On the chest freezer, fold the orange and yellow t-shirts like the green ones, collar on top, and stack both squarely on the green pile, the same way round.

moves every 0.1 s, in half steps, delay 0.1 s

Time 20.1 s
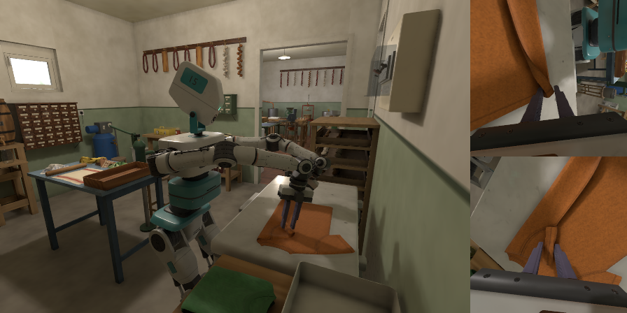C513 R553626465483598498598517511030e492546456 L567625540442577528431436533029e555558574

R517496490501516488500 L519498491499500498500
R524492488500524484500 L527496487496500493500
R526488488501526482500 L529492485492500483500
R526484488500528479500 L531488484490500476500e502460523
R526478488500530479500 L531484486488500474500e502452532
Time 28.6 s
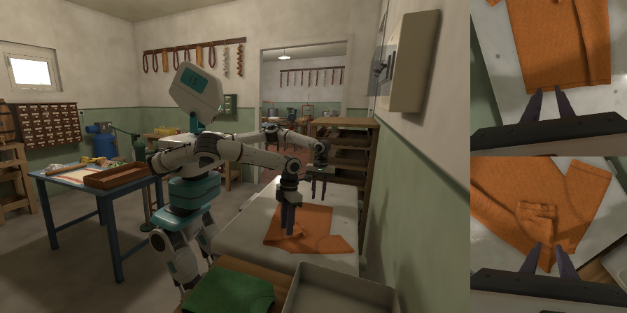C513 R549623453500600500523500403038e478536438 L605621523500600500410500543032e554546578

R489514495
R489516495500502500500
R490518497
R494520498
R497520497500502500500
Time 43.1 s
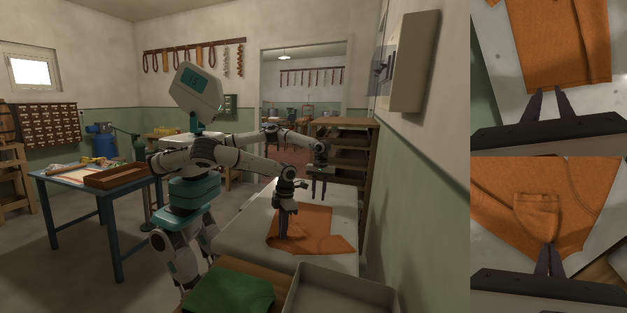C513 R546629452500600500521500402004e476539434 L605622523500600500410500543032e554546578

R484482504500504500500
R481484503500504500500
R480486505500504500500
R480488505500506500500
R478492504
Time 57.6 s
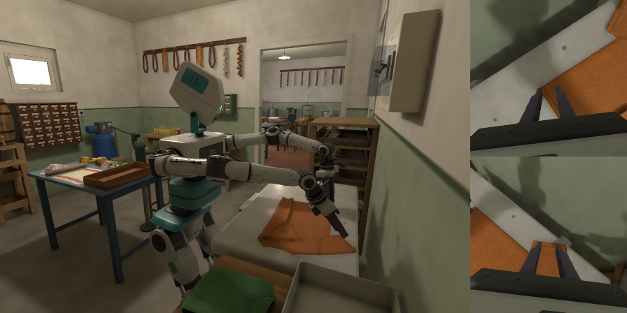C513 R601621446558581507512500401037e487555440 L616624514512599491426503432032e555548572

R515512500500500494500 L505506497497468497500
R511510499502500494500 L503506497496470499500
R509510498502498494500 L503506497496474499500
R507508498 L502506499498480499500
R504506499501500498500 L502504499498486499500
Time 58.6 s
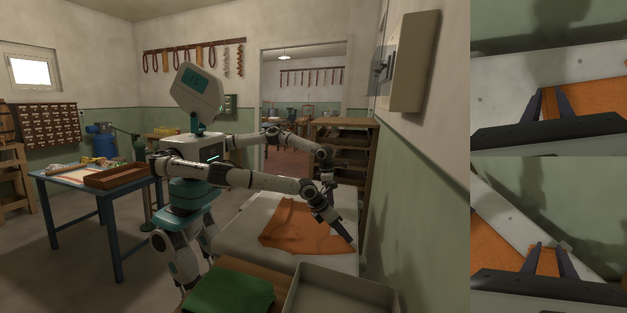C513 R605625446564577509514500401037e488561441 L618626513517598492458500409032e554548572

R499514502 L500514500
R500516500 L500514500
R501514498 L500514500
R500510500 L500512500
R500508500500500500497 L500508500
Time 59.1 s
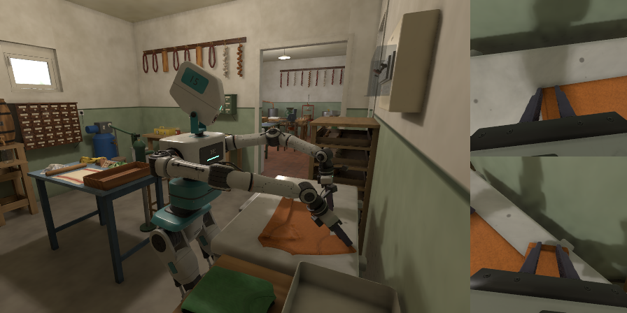C513 R605629446564577509514500401037e488563442 L618630513517598492458500409033e555550571

L500504500
hold
R500506500500500500496
hold
hold
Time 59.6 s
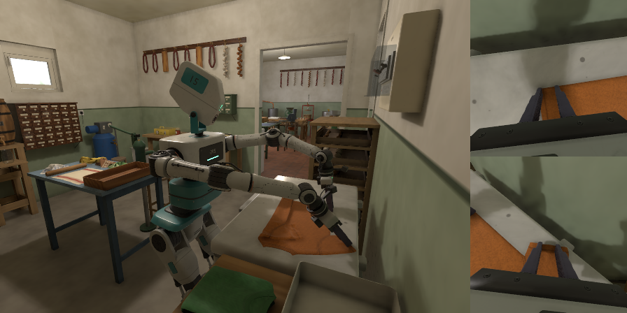C513 R605629446564576509514500401033e488563441 L618631513517598492458500409033e555550572

hold
R499504502 L499504498
R499504504499500502497 L499504496500500500497
R498504506 L497504495
R498504506499500502496 L497504495500500500492
R498504506 L497504495
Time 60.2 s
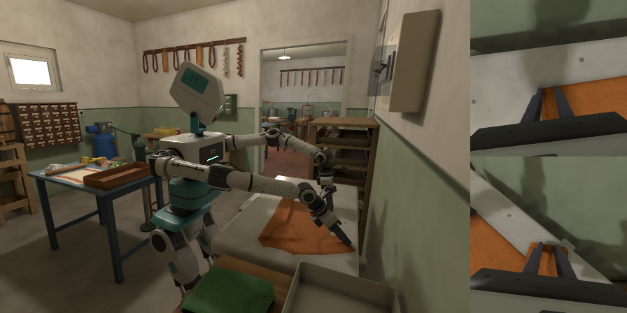C513 R605629447564576508514500401026e488563442 L617631513518598492458500409025e555550571

R498504506500500500495 L497504495499500502496
R500504506 L498504493
R500504506502500501495 L498504493500500500496
L498504493
R498504506499500502496 L498504493500500500496
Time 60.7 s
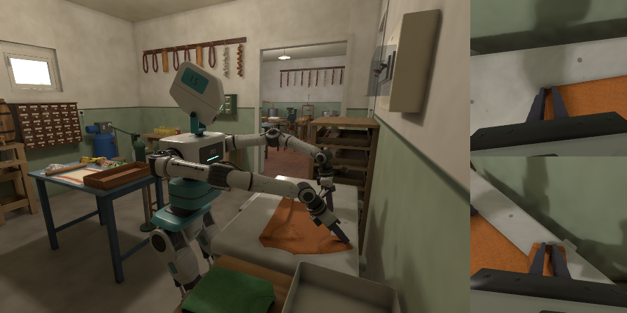C513 R605629448564576509514500401016e488562441 L617631511518598492458501409017e554550570

R498504508 L496504493
R499504510 L496504491
hold
hold
L498504499
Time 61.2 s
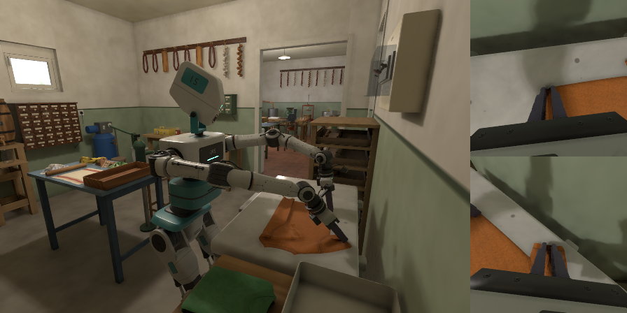C513 R605629450564577508513500401012e488561442 L616631510518598492458501409013e554551569

R500504500500500500494 L498504499500500500494
R500504500500500500494 L500504500500500500494
R500504500500500500494 L501504498499500502494
hold
L500504500
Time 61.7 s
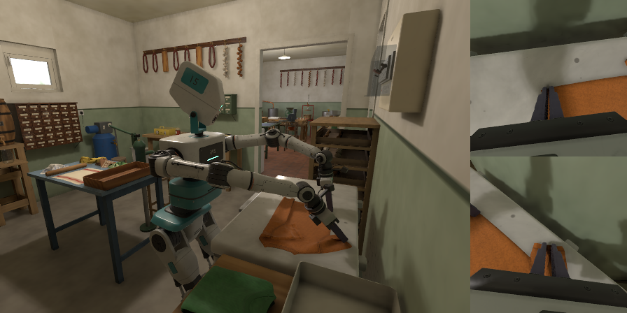C513 R605629450564576508513499401012e488561441 L616631510517598492458500409005e554551569

hold
hold
hold
hold
R500504500501500502495
hold
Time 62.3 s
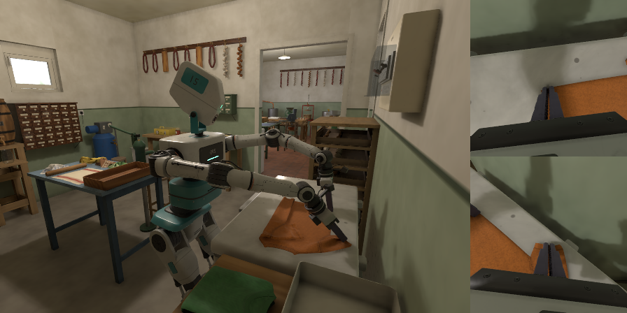C513 R605629450564576508513499401004e488561441 L616631510517598492458500409005e554551569

hold
hold
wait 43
R498500501500500500500 L500502500499500498500
R498494501499502498500 L500498500
R496484501499506496500 L498494501497500495500
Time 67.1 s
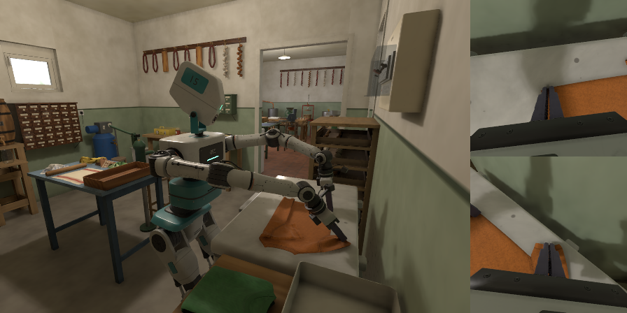C513 R604629450564577509513500401003e488561441 L616631510518598492458500409005e554550570

R493474502499508496500 L496488501498500493500
R488464507498512493500 L495482505496500491500
R481458507496514493500 L493478504493500488500e502474544
R474456512498516493500e479434492 L488476507494500486500e502480552
R467456514498518491500e475448487 L486476506494500486500
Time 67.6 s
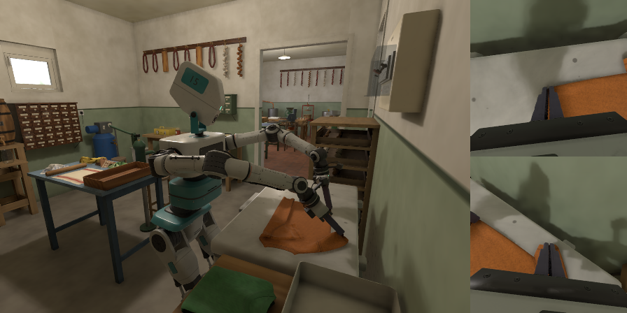C513 R601622451569573501504497400003e485549439 L615627511526596488458500409005e555544578

R462458517499518489500e472462480 L484476506492500485500
R460460518499518489500e474470482 L481480509494500486500e495478546
R459462520497520489500e480472490 L478482511494500486500e497490547
R455470521496520491500e483474495 L478486513494500486500e496492545
R453476520496518491500e487480496 L478486511492500485500e497494543
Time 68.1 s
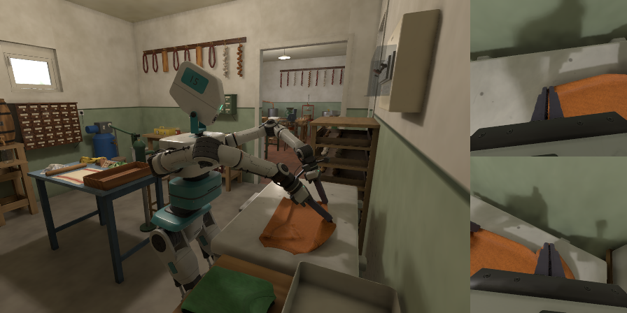C513 R589609457575565486485495401002e477536434 L609621513541590481458500409005e554538593

R450482522497518489500e492486500 L476490510494500486500e499504541
R450488522499518489500e497490503 L478492511494500486500
R450494522499518489500e502494507 L478496513494500486500
R450500524496520491500 L476498512494500486500
R450508524496520491500 L476504512494500486500e500516531
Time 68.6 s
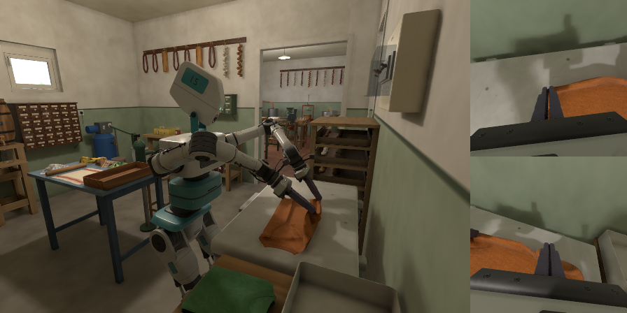C513 R575606463577556471468495405002e476534435 L603618516553581475457500410005e553538603

R452516522496518491500 L478506513492500485500e502528532
R453522520497518489500 L478508511492500485500e501526525
R455526519497518489500 L479510509494500484500
R460530518496518491500 L481512509494500484500
R462536517498520491500 L485514508494500486500
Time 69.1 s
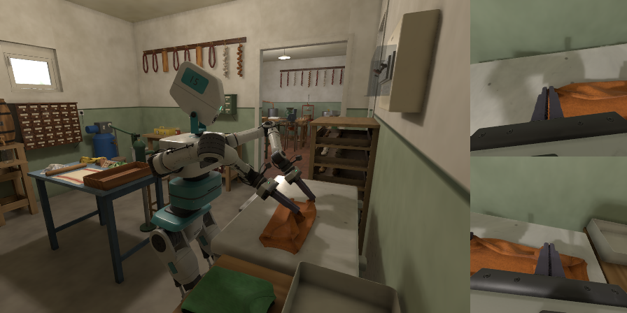C513 R563610468577548458454496411002e482537440 L597620519563571470457500409005e553543609

R467538516498518491500e540528550 L485518508494500486500
R474538512496516491500e536528549 L488518507494500486500
R479536509496516491500e531536544 L490514506493500488500
R484532506498514493500e524538534 L493512502494500490500
R488524505499510496500 L495510503496500491500
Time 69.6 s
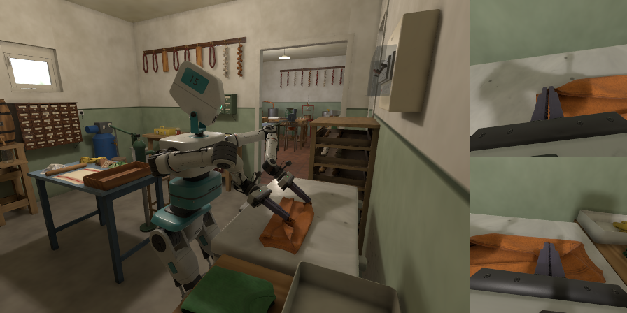C513 R555620472573540444440499420002e492547452 L593624521572560466457500409005e554550611

R493518502499506498500 L498508501
R498510501499504498500 L498504501499500498500
L500502500
R500502500 L500502500
hold
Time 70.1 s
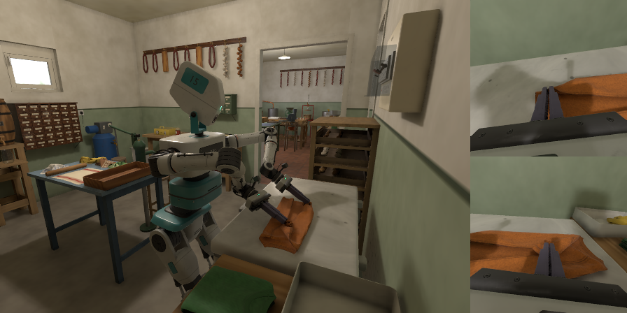C513 R553624473571537440435500424002e495552456 L592625521575556465457500409005e554553611

hold
hold
R501494498 L500498500501500502500
R502490499501498502500 L502496499
R507482498503492505500 L504492499503500505500
R512474495502488507500 L507488498506500510500
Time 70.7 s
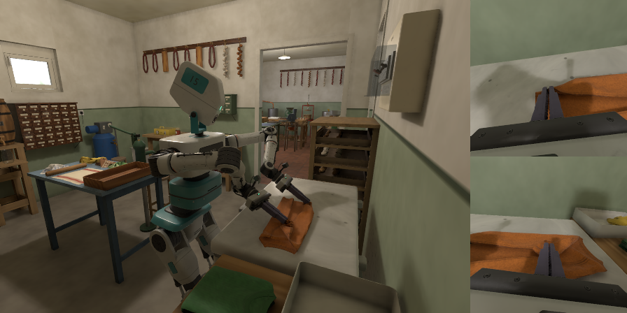C513 R554623473571538441436500423002e494551455 L593625521574557465457500410005e554553611

R522464489502486509500 L510484494507500512500
R528460487503482511500 L512482493508500517500
R535460485505480512500 L517482492507500519500
R542462483503480511500e457454459 L519482491508500517500e496466484
R548466478503480511500e460462464 L522484489508500517500
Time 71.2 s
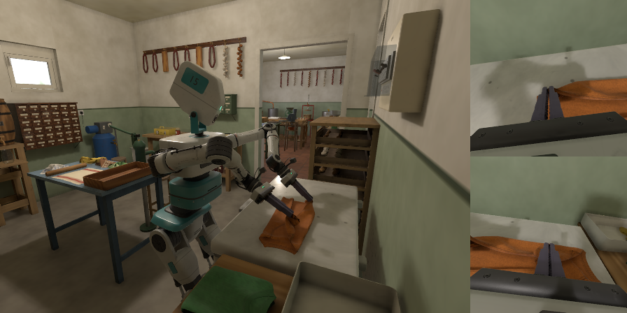C513 R561612469575547454450496413002e484537443 L596621520565570469457500409005e553544609

R553472475503480511500e462474465 L524488488508500517500
R554480476505478512500e467484470 L526492488507500519500
R557488474505478512500e475490477 L527496487509500519500
R559496473503478511500 L527498487510500517500
R561504473503478511500 L527504487508500517500
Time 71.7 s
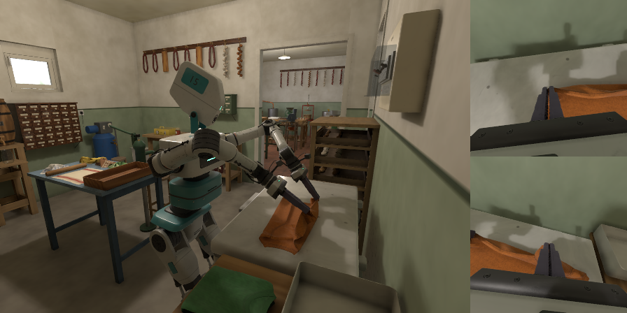C513 R575607463577556469466495406002e477532437 L603618517553581475457500410005e553540603

R559512475503480511500 L528510487508498517500
R556518476503480511500 L528514487508500517500
R554526476505478514500e514536495 L527516487508500517500
R552534477505478514500 L524518488508500517500
R550540478503478511500 L522522489508500517500
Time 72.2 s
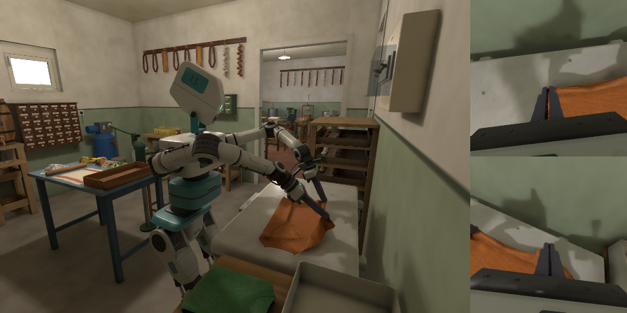C513 R591611456574566487486495401002e478538435 L610621513539590482458500409005e555542592

R545544481502478509500 L521524491508500517500
R538548483502478509500 L519526493508500517500
R531548486501480511500 L515526492508500517500
R522544489502484509500 L512524495507500512500
R514536494502486507500 L509518498504500509500
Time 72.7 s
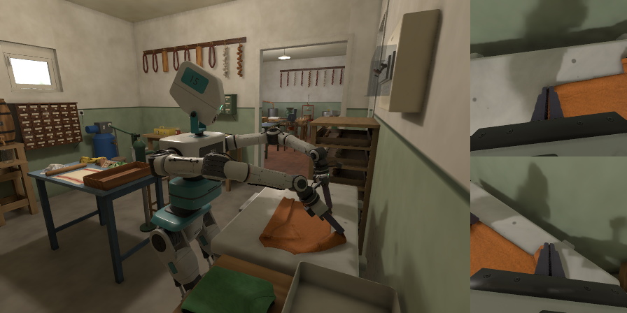C513 R603624450566575504507499400002e486558439 L616628510521597490457500410005e556552575

R507524498501490504500 L504512499503498505500
R504514499499494502515 L502508501501498502512
R503506497 L503502503
R502502492499498502521 L505500505500500500518
R501500490 L506500508
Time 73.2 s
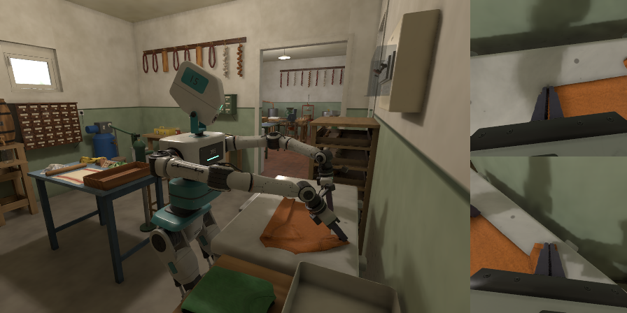C513 R605629449564576509513500401007e488563441 L616630510517598492458500409005e555554571

R500500492500500500506 L504502507500500500505
R501502490 L504500507
R501502490500500500506 L504500507500500500506
R500500492 L504500507
R502500492 L502500507
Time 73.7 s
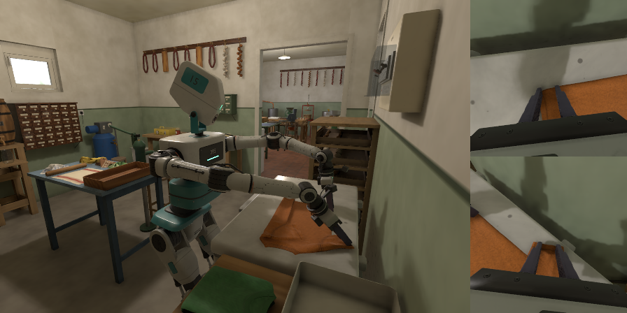C513 R605629447564577509514500401035e488564442 L618631512517598492458500409034e556555573

R502500494
R500498500 L501498502
R498490499499504502500 L499490502
R495480503499506504500 L496480501501500502500
R489466511500508508500 L489470501
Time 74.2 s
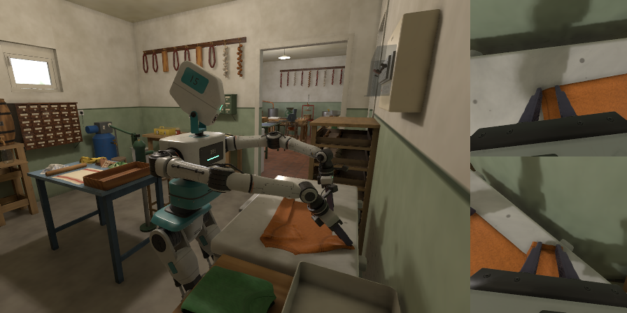C513 R605627446563577508512500401035e488562442 L618629513517598492458500409034e556554573

R478458513498512514500 L482462503501500502500
R466458520500514515500 L475460508501500502500
R456464523500514515500 L467464507501500502500
R446470524500512516500 L459472512503500505500
R440476531500512515500 L455480513
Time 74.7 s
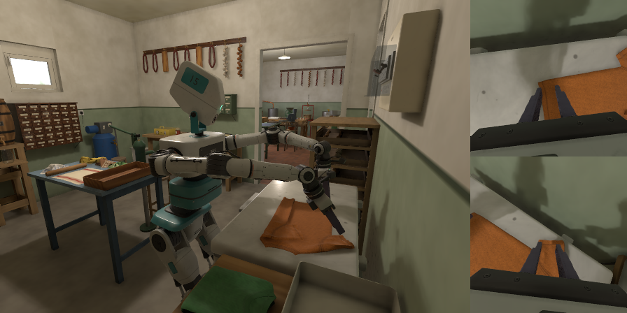C513 R598618450555584501502500400035e487551441 L612620514515599493458500409034e556548578

R447486525499510510500 L462486510501500502500
R462492517500506508500 L471492509501500502500
R481498507
L498500501
hold
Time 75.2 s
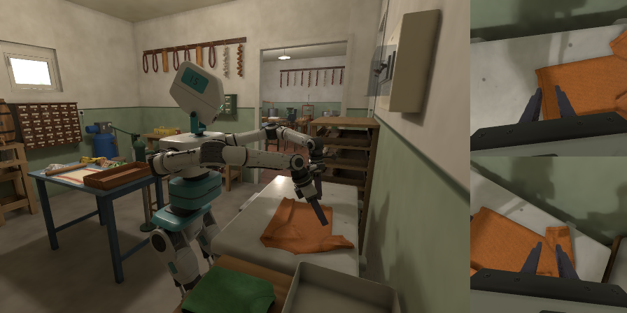C513 R586614456547588497494500400035e483542438 L604617517513599494458500409034e555544584

hold
R499500502
hold
R493500502499500502500 L494500500500502500500
R482500505499500504500 L484500504500506500500
R461502512500496506500 L469500508501512502500
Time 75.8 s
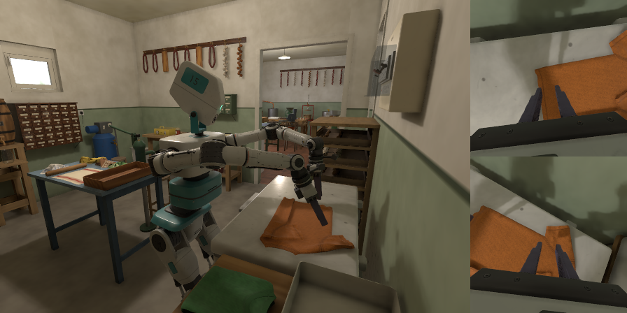C513 R585614456546589497494500400035e482541438 L603617517513599494457500410034e555543586

R437504518499494512500e474474482 L449500511503518503500
R419508521498492516500e472470482 L436502515503524503500e494484536
R410510527499490520500e472476482 L428504520503530505500
R410514525500488523500e476484483 L429508518505532505500
R417516523500488523500 L434510515505532505500
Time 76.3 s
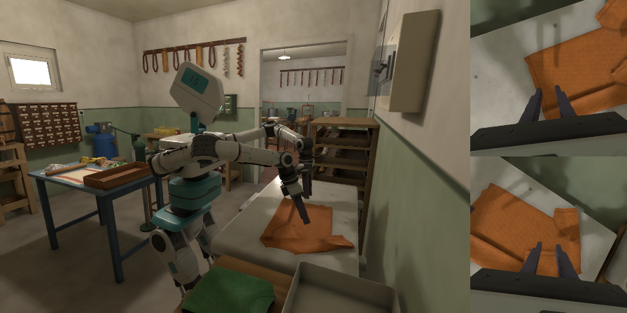C513 R567616461536593498501498400035e476536434 L589617521509599494440501420034e555540594

R426518521500490523500 L440512515505532505500
R436518520498490522500 L448516517505532505500
R445520518498488522500 L455520514507532506500
R454522516500488523500 L461522512507532506500
R465524513499490520500 L471522509505532505500
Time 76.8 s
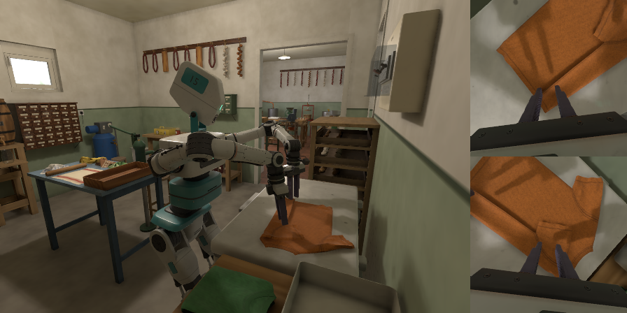C513 R547621467514599500513498401035e474535432 L572622525504600498417502445034e554542599

R475524510499492518500 L479520509503528505500
R484518506500492515500 L486516506503520503500
R491512504499494510500 L491512502501514502500
R495510503 L496510501
R499510502499500502500 L499510502500502500500
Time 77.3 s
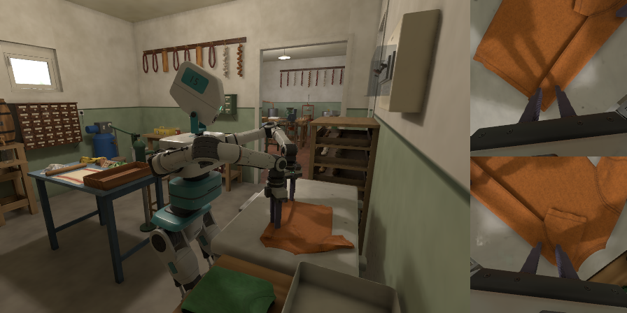C513 R541626469500600500520500402035e478538435 L567626527500600500407500463034e555544600

R500514500 L500514500
R501518498 L501518498
R500518500 L500518500
R500514500 L500514500
R498510501 L498510501
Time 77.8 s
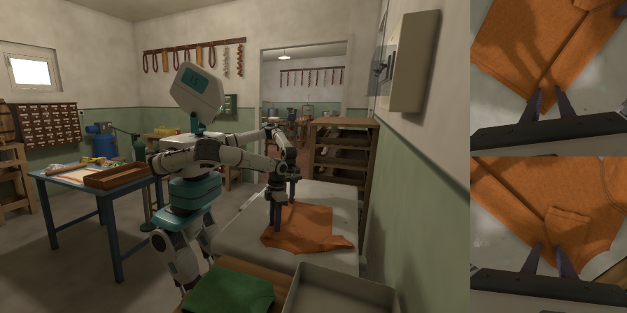C513 R541630469500600500520500402035e479540435 L567630527500600500407500463034e556546599

R493506502 L495506505
R488504505 L490504508
R483504510 L483504510
R478504511 L480504513e497494512
R478504511 L478504513e497494512
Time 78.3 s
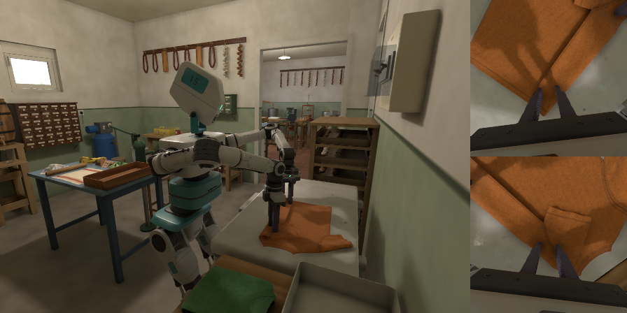C513 R539631471500600500520500402035e478539434 L565631528501600500407500463034e555546600

R481504509 L480504511e498496508
R484504506 L485504508
R491504504 L490504506
R495504503
hold
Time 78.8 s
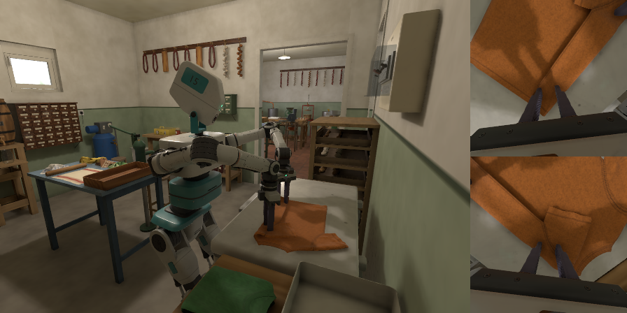C513 R535631473500600500520500402035e476538433 L561631530501600500407500463034e555544603

hold
R495504503 L497504503
R493504504500502500500 L495504503501502502500
R486504506500504500500 L495502505502504501500
R480504511499506502500e495488503 L492504506500506500500
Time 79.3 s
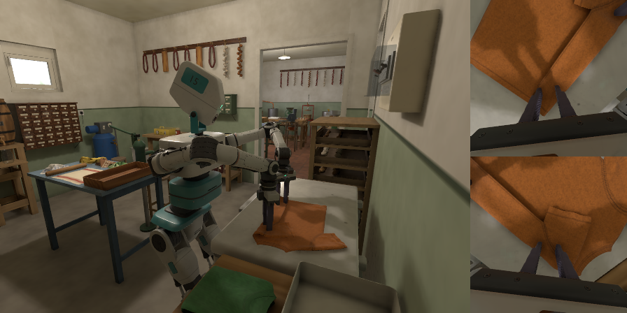C513 R533631474501600500518500402035e476537433 L560631530500600500406500465034e555544603

R473504515499508502500 L490504508500508500500
R470504519500508500500 L487502509500510500500
R468504518500510500500 L485504508502510501500
R466504518499510502500 L485504508501510502500
R468504518499510502500 L487504509499510502500
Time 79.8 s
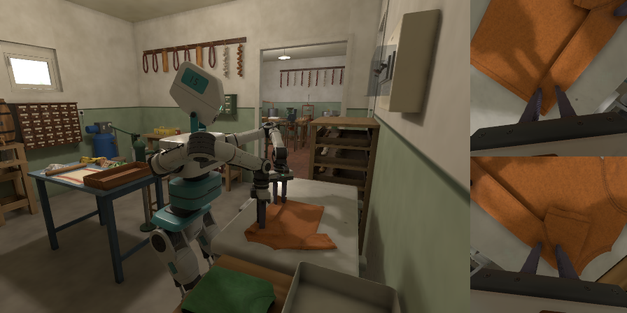C513 R527631478501600499511499401035e474534433 L557631532501600500404501472034e554545605

R467504520502510501500 L487504509500510500500
R467504520502510501500 L485502508500510500500
R466504518499510502500 L485504508502510501500
R468504518499510502500 L487504509502510501500
R470504519499508502500 L487502509500510500500
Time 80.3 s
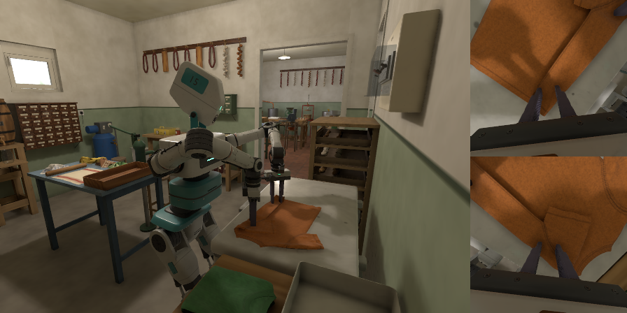C513 R518631483500600500501500400035e472532433 L554631534501600500402501481034e554545607

R472504517499508502500 L488504507499508502500
R475504514500506500500 L490504506499506502500
R483504510502504501500 L493504504502504501500
R488504505501504502500 L495502505502504501500
hold
